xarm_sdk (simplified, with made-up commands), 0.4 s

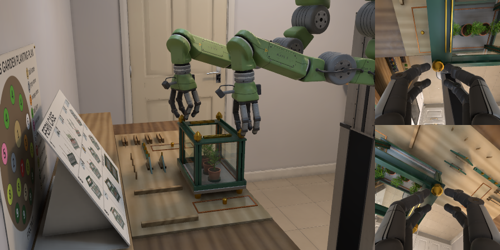R 642 -61 228, -7 -5 -100, 51 -86 0, 27, tips 18 -21 146, 18 21 147, -18 21 147, -18 -21 147. L 502 170 226, -8 1 -100, -8 -100 0, 28, tips 18 22 147, 18 -22 147, -18 -21 146, -18 21 146. Base. Camera 942 1194 550, -23 -93 -27, -97 24 -1
right.set_servo_cartesian([642.1, -61.5, 227.6, 179.8, 4.9, 30.7])
right.set_gripper_position(181)
right.move_thumb(18.4, -21.5, 146.4)
right.move_index(18.4, 21.4, 146.7)
right.move_middle(-18.4, 21.3, 146.7)
right.move_ring(-18.4, -21.3, 146.6)
left.set_servo_cartesian([502.1, 170.4, 226.4, 179.9, 4.8, -4.6])
left.set_gripper_position(186)
left.move_thumb(18.5, 21.6, 146.7)
left.move_index(18.4, -21.9, 146.9)
left.move_middle(-18.4, -21.4, 146.3)
left.move_ring(-18.4, 21.4, 146.4)
base.move(0.0, 0.0, 0.0)

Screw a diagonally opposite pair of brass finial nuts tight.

right.set_servo_cartesian([642.2, -62.1, 228.4, 179.8, 5.0, 30.7])
right.set_gripper_position(169)
right.move_thumb(18.4, -19.9, 146.4)
right.move_index(18.4, 19.3, 146.7)
right.move_middle(-18.4, 19.4, 146.7)
right.move_ring(-18.4, -19.4, 146.7)
left.set_servo_cartesian([501.7, 170.3, 226.6, 179.9, 4.8, -4.7])
left.set_gripper_position(170)
left.move_thumb(18.5, 19.7, 146.7)
left.move_index(18.4, -19.2, 146.8)
left.move_middle(-18.4, -20.8, 146.0)
left.move_ring(-18.4, 20.8, 146.1)
base.move(0.1, -0.1, 0.0)
